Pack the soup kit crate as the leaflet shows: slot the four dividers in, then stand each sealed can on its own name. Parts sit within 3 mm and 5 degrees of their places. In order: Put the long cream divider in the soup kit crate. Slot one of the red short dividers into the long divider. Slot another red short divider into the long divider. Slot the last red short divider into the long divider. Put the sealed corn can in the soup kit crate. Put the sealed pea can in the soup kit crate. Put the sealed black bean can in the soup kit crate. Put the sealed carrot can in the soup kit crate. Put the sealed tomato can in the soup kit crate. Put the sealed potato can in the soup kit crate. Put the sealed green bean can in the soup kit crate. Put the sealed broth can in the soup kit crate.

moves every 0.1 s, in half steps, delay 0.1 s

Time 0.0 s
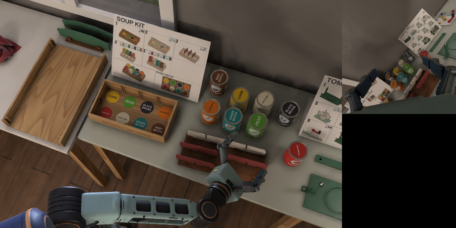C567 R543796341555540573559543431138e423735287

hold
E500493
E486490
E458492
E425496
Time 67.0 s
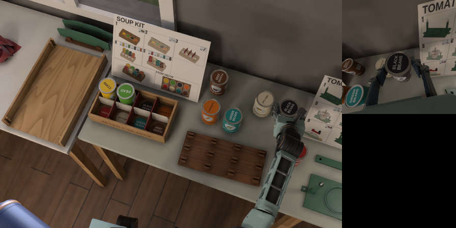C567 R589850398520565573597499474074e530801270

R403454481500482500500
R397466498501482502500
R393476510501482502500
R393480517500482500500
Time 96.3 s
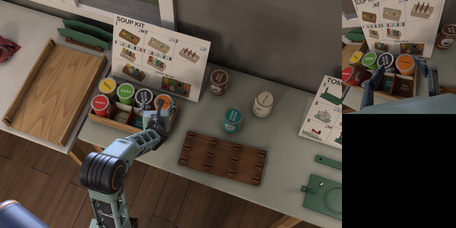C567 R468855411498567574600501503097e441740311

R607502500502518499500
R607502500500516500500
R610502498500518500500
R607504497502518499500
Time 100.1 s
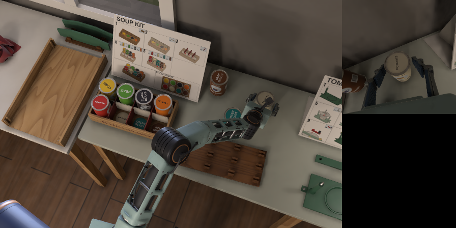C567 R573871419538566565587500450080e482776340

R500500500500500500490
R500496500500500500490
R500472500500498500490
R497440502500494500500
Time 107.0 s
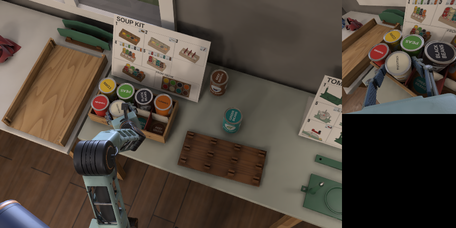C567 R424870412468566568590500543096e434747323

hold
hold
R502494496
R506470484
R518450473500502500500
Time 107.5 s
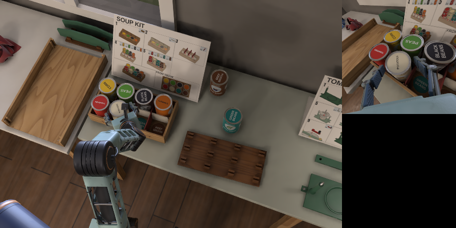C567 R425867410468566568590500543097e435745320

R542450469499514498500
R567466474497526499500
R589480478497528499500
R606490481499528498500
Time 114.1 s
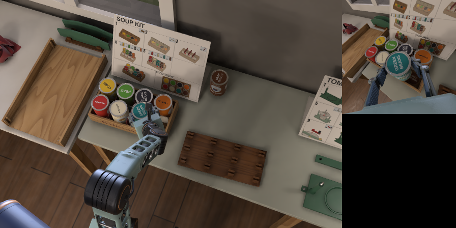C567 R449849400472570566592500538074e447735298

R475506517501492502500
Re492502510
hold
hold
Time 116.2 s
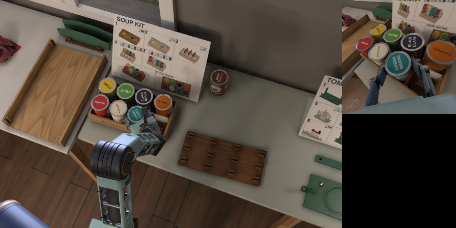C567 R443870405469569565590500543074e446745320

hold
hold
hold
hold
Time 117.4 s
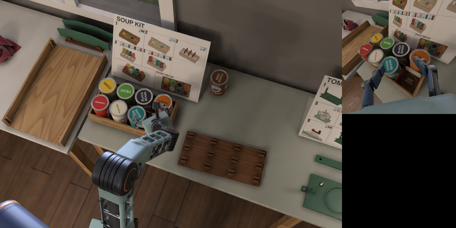C567 R458856405468569565590500544097e450740311

R601500545501498502500
R601502545503498501500
R604502546
R604502546503500501500
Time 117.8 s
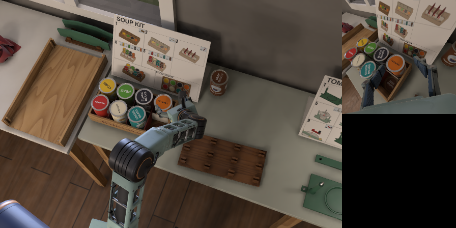C567 R481855414466568565589501546097e460748322

R604504546503500501500
R604504546503498501500e552562545
R601504545
R602506547504500499500
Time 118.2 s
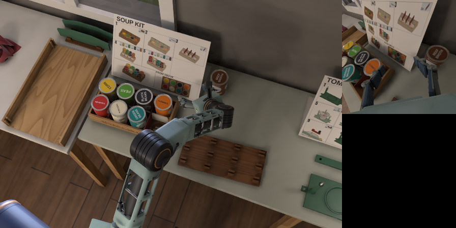C567 R506856425464568564588501548097e474764334

R601506545504500499500
R594506542
R579506538
R567506532504500499500
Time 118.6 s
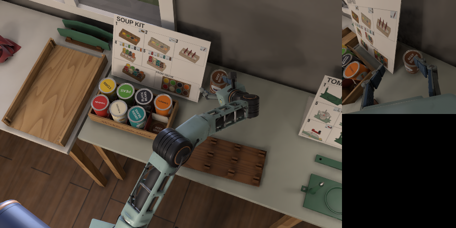C567 R524858433463567564587501549097e485777339

R546502522
R522500511
hold
hold
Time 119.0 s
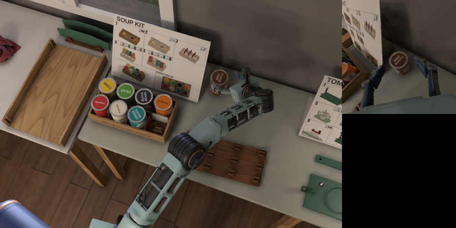C567 R534859438463567565587500550097e494789340

hold
R491522511
R481544522
R479554529
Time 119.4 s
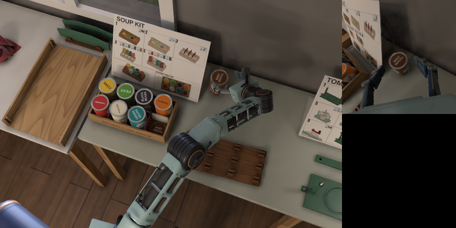C567 R533860438463566565587500549097e493789340

R483544528
R489536522
R491528518
R494516509
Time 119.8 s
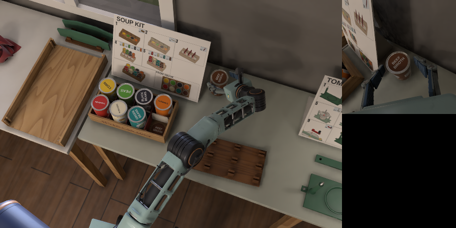C567 R529871445463566565587500549097e493797344

hold
hold
R500500500500500500460
R500500500500500500460
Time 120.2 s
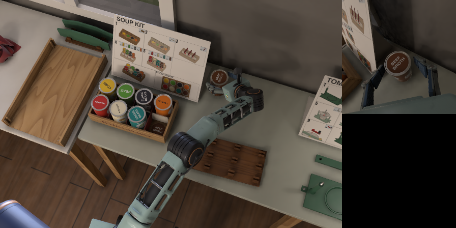C567 R529872446463566565587500549097e493797344

R500500500500500500460
R502500499500500500460
R503500501500500500460
R503500501500500500490
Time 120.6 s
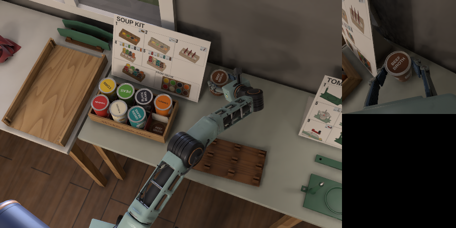C567 R529872446463566565587500549074e493797344

R500494500500500500490
R499470498500500500490
R499440496
R495412479500502500500e476434490
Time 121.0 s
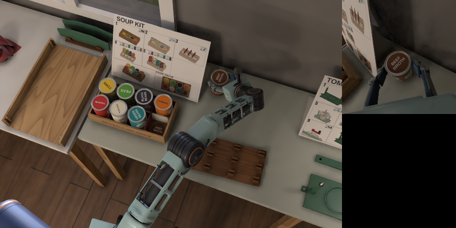C567 R529871445463566565587500549074e493796344

R490404456e465410480
R480410439
R470426424500500500500
R452450419500502500500
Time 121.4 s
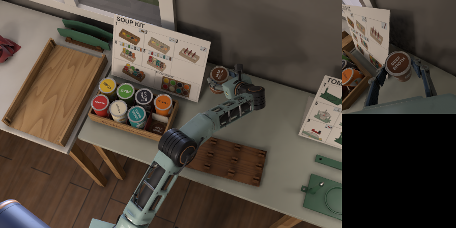C567 R527852437465566566588500548074e486779339

R435468416
R425484418498500501500
R421496423
R418502425498500501500
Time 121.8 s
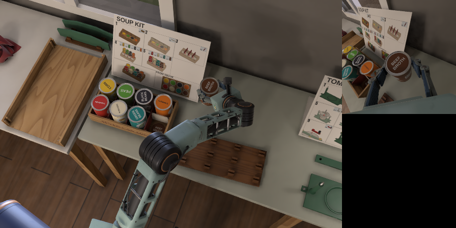C567 R515845420467566567589499545074e474757328

R413504426
R410504428498500501500e451452449
R412506434498500501500
R407510442498500501500
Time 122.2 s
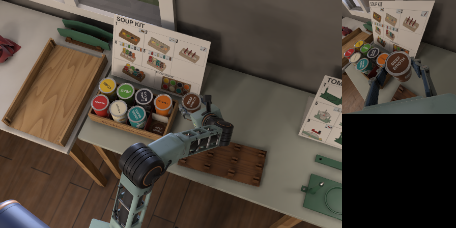C567 R497845404468566568590499544074e463745316

R403510453
R404508473
R411510493
R424514506498500501500
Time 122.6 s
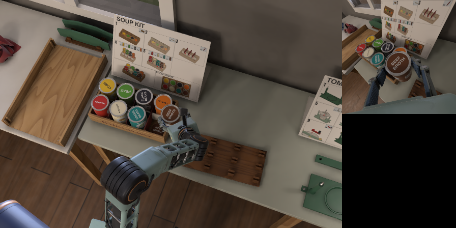C567 R477848394468566568590499543074e455738305

R443514512
R468508507
R491500501
hold
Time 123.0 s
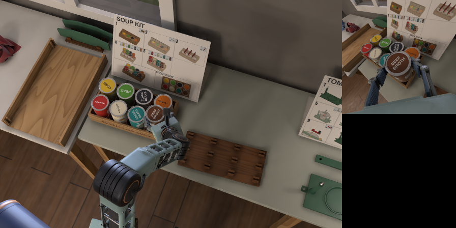C567 R464851396468567568590500543074e451737304

hold
R496502505
R494508509
R493514507
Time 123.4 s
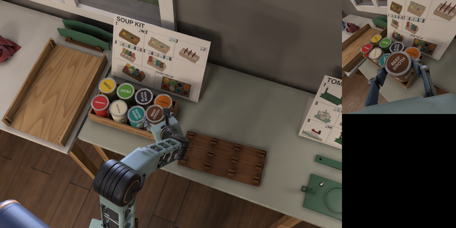C567 R464851397468566567590500543074e452738305

R498516501
R499520498
R502524499
R502534499
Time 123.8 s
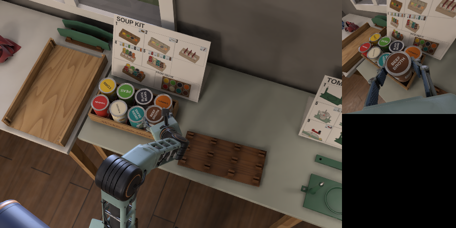C567 R463855398468566568590500543074e452739308

R502542499
R500544500
R499542498
R499536498
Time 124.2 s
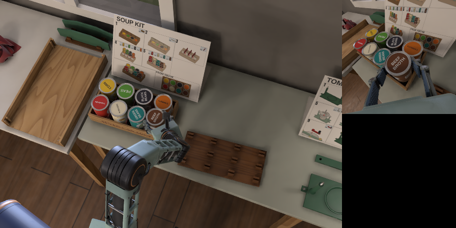C567 R463864398468566568590500543074e455743315

R501526497
R501512497
R499502498
hold
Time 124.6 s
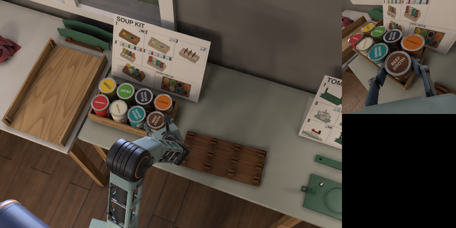C567 R463870398468566568590500543074e456746321

hold
R499502498500500500523
hold
R500500500
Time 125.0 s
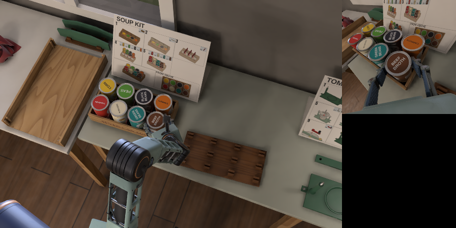C567 R463870398468566568590500543085e456746321

hold
hold
hold
R503486493
R509462482
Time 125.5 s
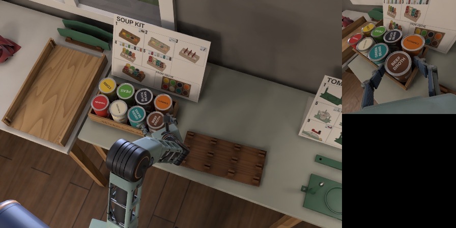C567 R463870398468566568590500543097e456746321

R515438468
R517426462
R520426458
R521436457
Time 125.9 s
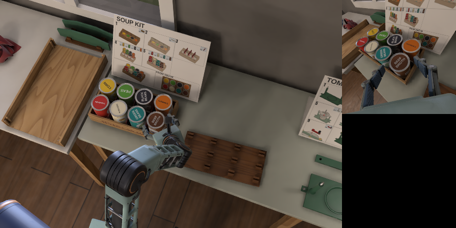C567 R466858392468566568591500542097e454739308

R522448458
R517460462
R513474472
hold
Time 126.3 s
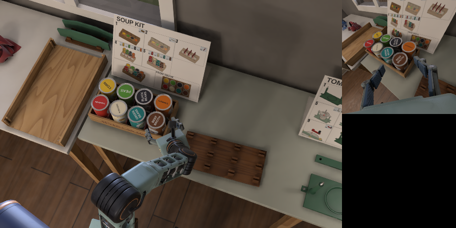C567 R471845382469566568591500542097e451734291

R502498499
hold
hold
hold
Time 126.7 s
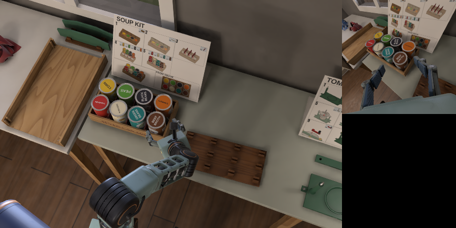C567 R471845381468566568590500543097e451734291

hold
hold
hold
hold
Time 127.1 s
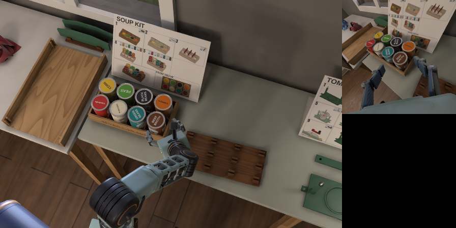C567 R471845381468566568590500543097e451734291

hold
hold
hold
hold
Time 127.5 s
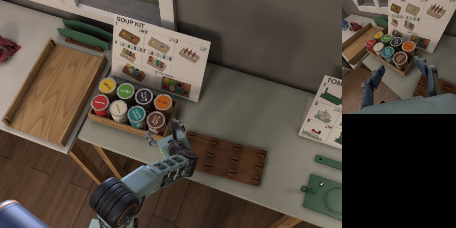C567 R471845381468566568590500543097e451734291

done
